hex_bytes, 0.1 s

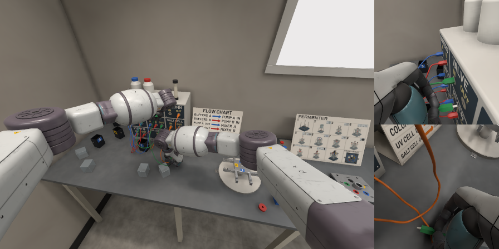R -108 727 595, -41 89 18, 89 43 -12, 0, tips 24 47 134, 28 66 136, 9 54 93. L -212 488 743, 3 91 40, 100 -1 -5, 0, tips 22 -47 133, 28 -63 136, 9 -56 78. Base. Camera 1536, 0 58 82, 100 0 0

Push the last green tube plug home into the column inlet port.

800800800800800800FFF81A87D7B581D7847B48008007D8800800800800800800FEC800800800800800800800800800800800800
